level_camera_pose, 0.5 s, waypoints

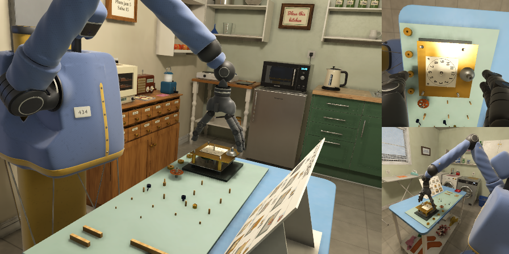R 129 353 1106, 1 100 -1, 89 -1 -46, 152, tips 0 -95 175, 15 94 176, -15 94 176. Base. Camera 472, 2 26 96, 100 -8 0
R532588527501600499589499454152t500500500i500500500m500500500 B500500500

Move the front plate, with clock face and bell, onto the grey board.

R532598527501600499589499454152i500500501m500500501
